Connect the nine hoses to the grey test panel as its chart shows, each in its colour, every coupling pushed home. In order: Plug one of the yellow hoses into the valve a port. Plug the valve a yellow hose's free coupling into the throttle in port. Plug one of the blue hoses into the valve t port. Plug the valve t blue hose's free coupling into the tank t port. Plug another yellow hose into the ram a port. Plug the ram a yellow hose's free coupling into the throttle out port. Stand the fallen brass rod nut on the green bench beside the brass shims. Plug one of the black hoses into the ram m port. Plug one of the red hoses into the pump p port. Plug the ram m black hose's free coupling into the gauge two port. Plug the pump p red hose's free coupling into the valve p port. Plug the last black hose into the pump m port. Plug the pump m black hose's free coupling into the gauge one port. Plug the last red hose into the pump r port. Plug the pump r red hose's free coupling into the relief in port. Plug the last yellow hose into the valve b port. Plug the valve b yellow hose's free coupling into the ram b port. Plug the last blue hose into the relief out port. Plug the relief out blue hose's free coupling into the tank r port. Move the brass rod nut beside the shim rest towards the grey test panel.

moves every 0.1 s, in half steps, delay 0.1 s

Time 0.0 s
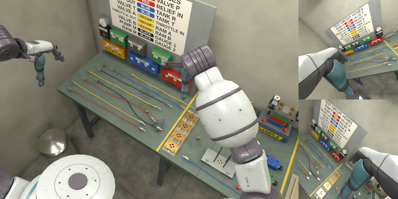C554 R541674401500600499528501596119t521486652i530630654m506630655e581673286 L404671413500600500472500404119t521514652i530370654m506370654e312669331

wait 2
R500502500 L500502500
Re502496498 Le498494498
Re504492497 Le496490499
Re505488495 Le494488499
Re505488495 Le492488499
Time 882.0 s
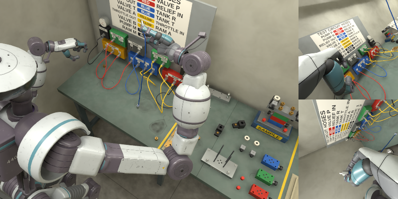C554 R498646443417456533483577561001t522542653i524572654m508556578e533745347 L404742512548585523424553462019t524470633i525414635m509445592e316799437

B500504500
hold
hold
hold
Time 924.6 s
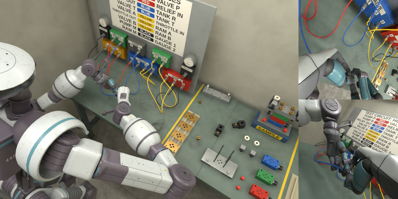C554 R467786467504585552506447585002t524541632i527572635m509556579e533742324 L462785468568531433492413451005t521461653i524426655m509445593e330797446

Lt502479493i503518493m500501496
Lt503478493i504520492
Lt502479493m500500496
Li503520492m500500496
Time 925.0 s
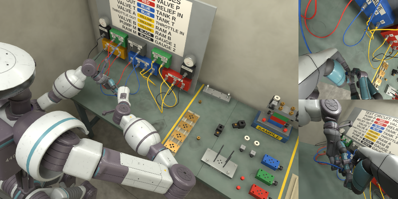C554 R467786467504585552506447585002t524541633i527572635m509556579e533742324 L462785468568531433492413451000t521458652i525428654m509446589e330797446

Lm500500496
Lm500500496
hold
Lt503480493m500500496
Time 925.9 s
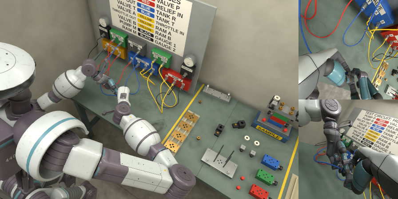C554 R467786467504585552506447585002t525541633i527572635m509556579e533742324 L462785468568531433492413451001t521458652i524428654m509445580e330797446

Rt500499500i500501500
Rt500496500i499503500
Rt500493500i499509500m500499504
R504500499t500491501i499512500m500500507
R521492495i499509500m499500507
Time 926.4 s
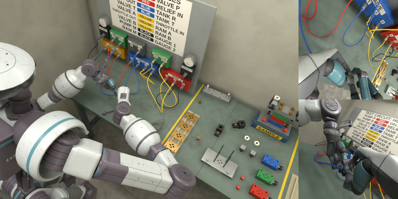C554 R467786467504585552506448585009t524537633i526576635m509555580e533742324 L462785468568531433492413451001t521458652i524428654m509445579e330797446

R542482487m499500507
R559462478t500499500m500499506
R570446469m500499505
R574438458498506500500t500501500m500500503e516418437
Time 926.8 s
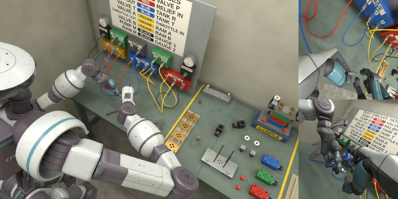C554 R473783465504585552506448585019t525530634i525585635m508555588e536735317 L462785468568531433492413451001t521458652i524428654m509445579e330797446

R575446451496516503500m500500502e510422438
R573468448490526504500 L498494500500492500500
R568490446486532504500 L494486501500484502500
R564502445486536504500 L490478504501476504500
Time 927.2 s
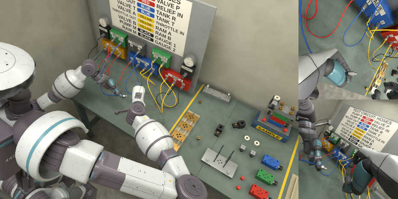C554 R492771454508587549516450585018t524531634i525585635m509554593e538719304 L462785468569531435493413451001t521458652i524428654m509445579e330797445

R562504445486536504500 L487470508501468504500
R560506448487536506500 L484466517501464504500
R559506452486536504500 L480464528503464504500
R547504462488528502500 L476462540503464506500
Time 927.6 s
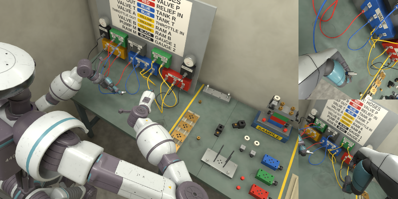C554 R506772442515592537540460583018t524531634i525585635m509554593e537714297 L459779470581533451506413451001t521458652i524428654m509445579e329799442

R532504475492520501500 L473462549501464506500
R516502487 L471460559501464504500
R506500497498504500500 L468460566501464504500
R500500500 L467458570501464506500
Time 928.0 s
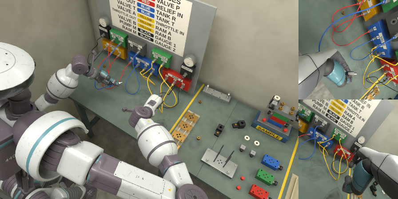C554 R513773436519594529552465578018t524531634i525585635m509554593e536712294 L454771481590537475522414454001t521458652i524428654m509445579e331799442

L471460570501464506500e520486535
Re503494504 L480464574503464506500
L490466579503464506500
L509472584501464506500
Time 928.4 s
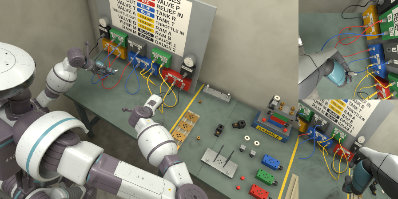C554 R513773436519594529553466578018t524531634i525585635m509554593e537712295 L448763495592539496535415460001t521458652i524428654m509445579e335796449

L528484587501466506500
L544494586501472504500t504480493m500499499e561476539
L552502583501478504500e554474536
L551506575502484502500e549476531
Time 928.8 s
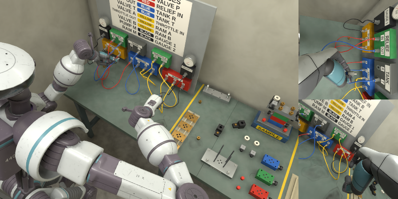C554 R513773436519594529553466578018t524531634i525585635m509554593e537711295 L451758514588543519547417469001t521458652i524428654m509445579e347791457

L548506569502488502500e543476526
L542512562e536480523
L542510558500496500500e531478519
L534514547e525484514
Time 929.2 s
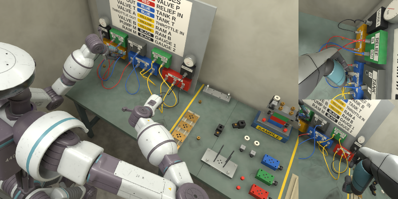C554 R513773436519594529553465578018t524531634i525585635m509554593e537711295 L461760533585544529551418474002t521458652i524428654m509444578e357786463

L526508536e518486511
L513506520e509494507
L505502507502500500500
hold
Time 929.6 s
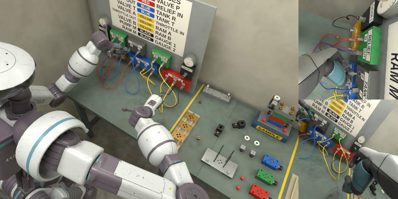C554 R513773436519594529553466578018t524531634i525585635m509554593e537711295 L467762541585544530551418475002t521458652i524428654m509444578e361783466

hold
hold
hold
hold
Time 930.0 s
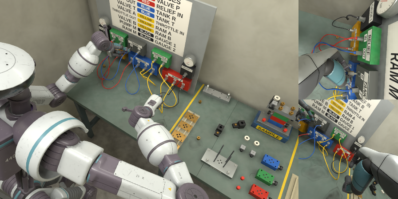C554 R513773436519594529553465578018t524531634i525585635m509554593e537711295 L467762541585544530551418474002t521458652i524428654m509444578e360783466

L502500502498500500500
L507500505496500503500
L509498507495500505500
L509498507
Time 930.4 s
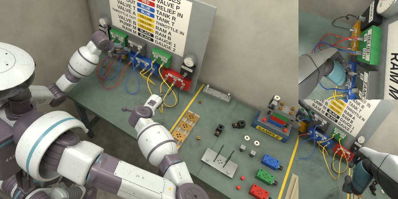C554 R513773436519594529553466578018t524531634i525585635m509554593e537711295 L468762541584545530552418475002t521458652i524428654m509444578e362783466

L509500509496502503500
L508500509
L506498509
L505500507
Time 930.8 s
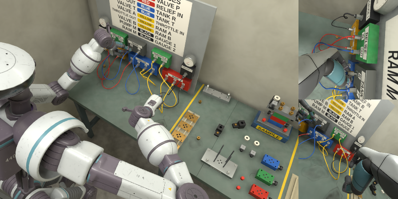C554 R513773436519594529553466578018t524531634i525585635m509554593e537711295 L469762543584547528553419477002t521458652i524428654m509444578e364780468

L505500507
L508500509
L508500511
L500502502
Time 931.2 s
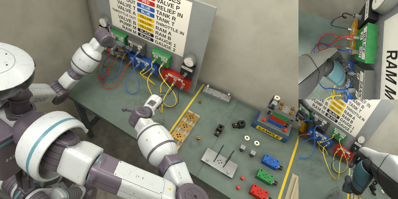C554 R513773436519594529553465578018t524531634i525585635m509554593e537711295 L470762544584547527554419477001t521457652i524427654m509444578e365780468

L500500500
hold
hold
hold
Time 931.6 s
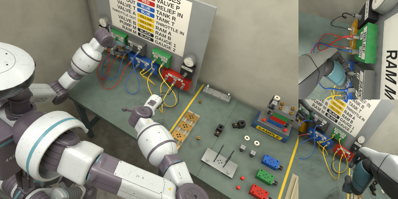C554 R513773436519594529553465578018t524531634i525585635m509554593e537711295 L470762544584547528554419477001t521457652i524427654m509444578e365780468

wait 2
Lt506475490i505526489
L503500504t506473490i505527489
L503498504508498509500i505528488
L505498503513498518500
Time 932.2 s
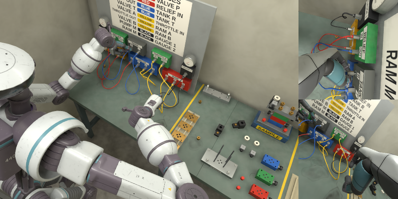C554 R513773436519594529553465578018t524531634i525585635m509554593e537711295 L470762544584547528554419477001t521456652i525427654m509444578e365780468

L507498503513500520500
L507498505510500515500
L503500506500500500500
L503502508490500485500
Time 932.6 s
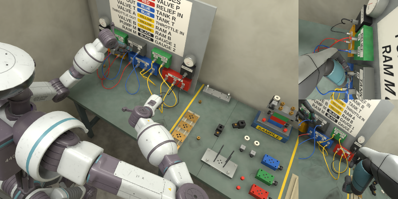C554 R513773436519594529553465578018t524531634i525585635m509554593e537711295 L470762544577555532563428471001t521456652i525427654m509444578e366777471

L501504508484500474500e497516482
L501502508481500471500t508473490e495518479
L504502510484500474500e490514487
L503502508489500483500e486504500
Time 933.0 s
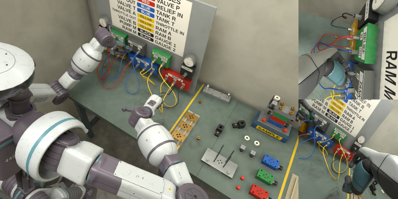C554 R513773436519594529553465578018t524531634i525585635m509554593e537711295 L470762544583547528554419478000t520456652i525427654m509444578e366780468

L505500505502500502500e478486524
L505496505513500518500e485474535
L503498506513500516500
hold
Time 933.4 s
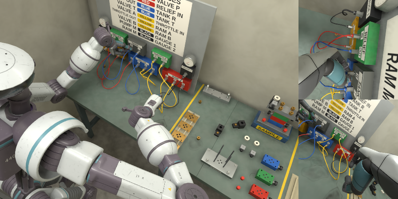C554 R513773436519594529553465578018t524531634i525585635m509554593e537711295 L471762545585545527551417479000t521456652i525427654m509444578e362778471

hold
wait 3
L500502502
hold
hold
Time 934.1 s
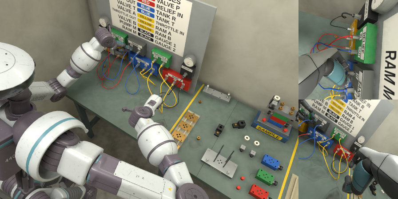C554 R513773436519594529553465578018t524531634i525585635m509554593e537711295 L470762545584547528553418477001t521456652i525427654m509444578e362778472

hold
L500500500
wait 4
L503500504t504485495i502516494
L505500505t500499500i500502500
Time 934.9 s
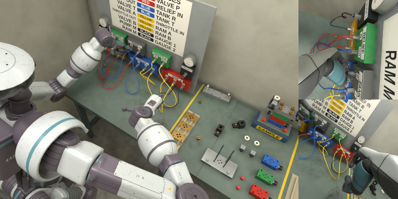C554 R513773436519594529553466578018t524531634i525585635m509554593e537711295 L470762545584547528553418477001t521456652i525427654m509444578e362778472

Lt500501500i500499500
hold
Lt501501500
L498498498i500500499
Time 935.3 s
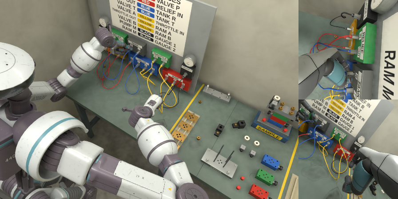C554 R513773436519594529553466578018t524531634i525585635m509554593e537711295 L471762545584547528553418477004t520458653i525425655m509444578e362778472

L480490491t501504500i500496500
L463482482502498500500t501509500i499491500m500501506
L462482478509492494500t500508500i498491500m500502509
L472488478515486492500i498496500m500502509
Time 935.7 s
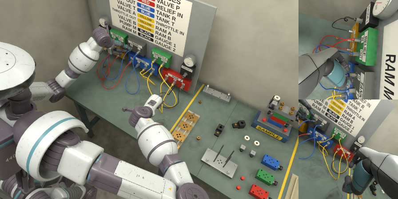C554 R513773436519594529553466578018t524531634i525585635m509554593e537711295 L466760543584546530553419477013t522465653i524419655m509445582e360779471

L480492479518482489500m500500507
L487494480520480487500m500500506e488536453
L489498480520480487500m500500503e502542437
L489496482520480489500m500500502e501538443
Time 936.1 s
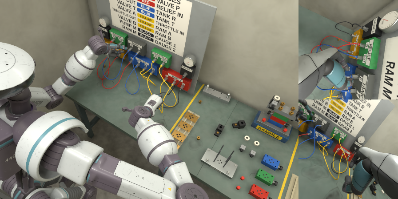C554 R513773436519594529553466578018t524531634i525585635m509554593e537711295 L462758539582536544550418473016t521467653i523416655m509446590e355786464

L490496485517484491500
L492498489513488492500
L497498494
hold
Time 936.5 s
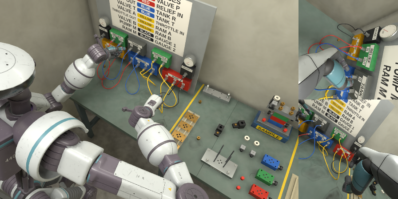C554 R513773436519594529553466578018t524531634i525585635m509554593e537711295 L460756537578524557548418468016t521468653i523416655m509446592e355792454

hold
hold
Lt500501501i500498501m500500502
Lt500510503i500487503m499499513
Lt500527502i505471502m498485539
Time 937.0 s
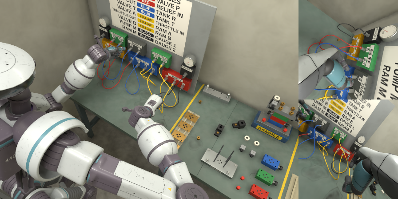C554 R513773436519594529553466578018t524531634i525585635m509554593e537711295 L460756536578523558548418468018t521469653i523415655m509446594e355792454

Lt500538500i509462499m497450556
Lt500535497i508470497m501427545
Li507483496m502447520
Lm503470502
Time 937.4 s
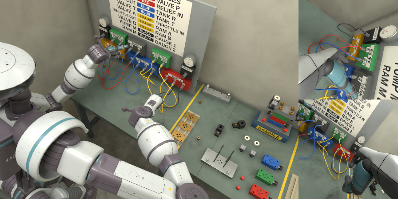C554 R513773436519594529553466578018t524531634i525585635m509554593e537711295 L460756536578523558548418468108t521509653i531374655m507387655e355792454

Lm501489499
hold
Lt500495501i500505501m500503500
L502502500t500491501i500509501m500508500
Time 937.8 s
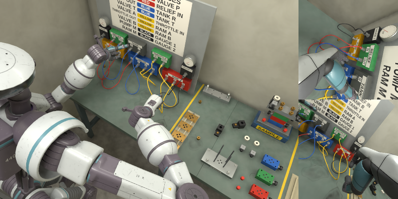C554 R513773436519594529553466578018t524531634i525585635m509554593e537711295 L460756536578523558548418468119t521513652i534370653m509370654e355792454

L504504499t500488501i500511501m500511500
L504504499t500489500i500511500m500511500
L504504501t500489500i500510500m500511500
L504504501502498500500t500490500i500510500m500511500
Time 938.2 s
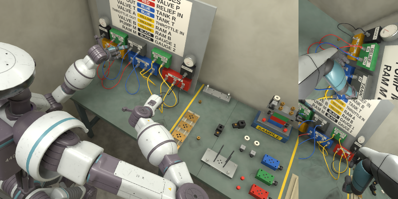C554 R513773436519594529553466578018t524531634i525585635m509554593e537711295 L461757536578523558548418468094t521499653i534385655m509383654e355792454

L504504501t500489500i500510500m500511500
L504504499500500500500t500489500i500511500m500511500
L504504499t500489500i500511500m500511500
L506504501t500489500i500511500m500511500
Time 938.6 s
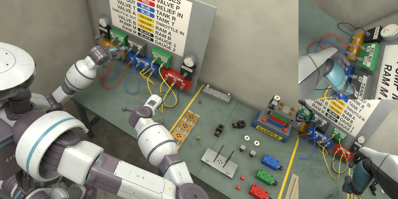C554 R513773436519594529553466578018t524531634i525585635m509554593e537711295 L461758537578522559548418468071t521487653i534396655m509396654e355792453

L506504501t500490500i500511500m500511500
L504504499t500491500i500506500m500510500
L504504499t500493500i500505500m500505500
L504504501t500498500i500504500m500504500
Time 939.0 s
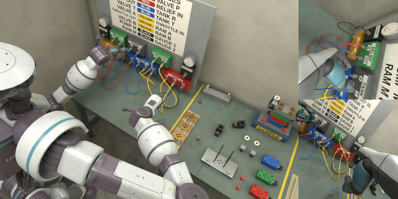C554 R513773436519594529553466578018t524531634i525585635m509554593e537711295 L462758537578522559548418468045t521475653i534409655m509410654e356792453

L504504501t500502500i500501500m501500500
Lt501495499i500504499m500504499
Lt500499500i500501500m500501500
Lt500496500i500502500m500502500
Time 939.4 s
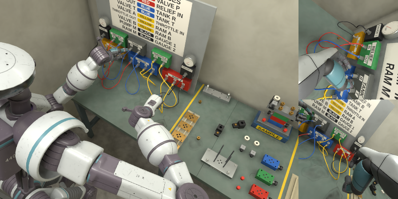C554 R513773436519594529553466578018t524531634i525585635m509554593e537711295 L463759537578522559548418468039t521472653i534413654m509413654e356793453

Lt501486497i499507499m500507498
Lt500501500i500499500m500499500
Lt500504501
hold
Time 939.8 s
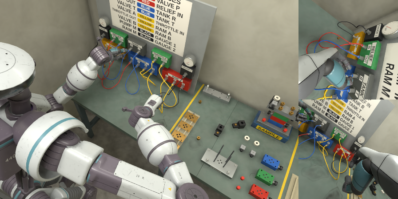C554 R513773436519594529553466578018t524531634i525585635m509554593e537711295 L463759537578522559548418468029t522465652i533416654m509416653e356792453

hold
L515506508502500502500
L533512515503500506500e516490512
L535512519e521486515
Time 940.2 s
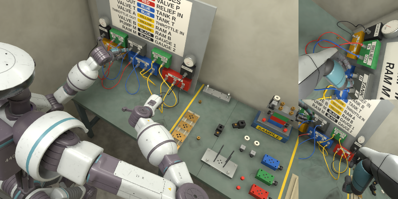C554 R513773436519594529553465578018t524531634i525585635m509554593e537711295 L465760538578523559549419467037t521470653i534413654m509413654e357792453

L529506520
L516504512
L505500503
L500500500502500500500
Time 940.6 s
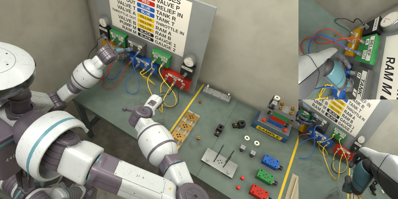C554 R514773436519594529553466578018t524531634i525585635m509554593e537711295 L470762541577524559550420467037t521470653i534413654m509413654e361790455

L500500500
hold
Lt500497500i500501500m500501500
Lt500494500i500504500m500504500
hold
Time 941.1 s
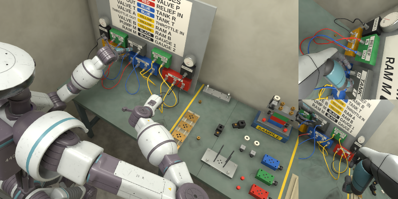C554 R513773436519594529553466578018t524531634i525585635m509554593e537711295 L470762541577523559550420466036t521470653i534413654m509413654e361790455

Lt500495500i500504500m500504500
Lt500496500i500504500m500504500
Lt500496500i500504500m500504500
Lt500496500i500504500m500504500
